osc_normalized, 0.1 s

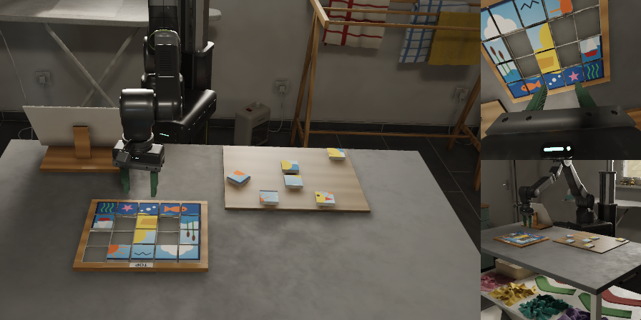R 622 213 79, 0 0 -100, 21 -98 0, 55. Base. Camera 1543 731 862, -80 -24 -55, -32 94 6

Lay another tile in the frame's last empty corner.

[-0.135, 0.107, 0.000, -0.002, -0.003, -0.069, -0.01, 0.000, 0.000, 0.000]
